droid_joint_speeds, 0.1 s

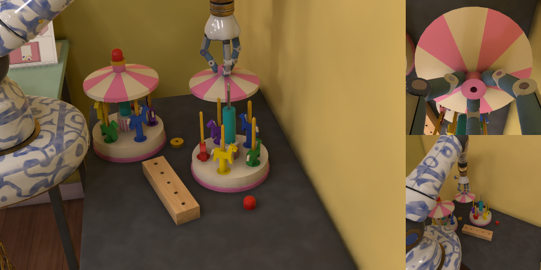R joints -5 51 32 75 -28 61 69, 579 228 182, 0 1 -100, 87 -49 0, 24, tips 0 -20 146, 17 10 147, -18 10 146. Torso joints 571. Base. Camera 339 -945 759, 12 83 -55, 98 -18 -4

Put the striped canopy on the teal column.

[0.24, -0.37, 0.08, 0.11, 0.17, 0.24, -0.21, 0.93, 0.000, 0.000, 0.000, 0.000, 0.000, 0.000, 0.000, 0.000, 0.000, 0.001, 0.000, 0.000, 0.00]
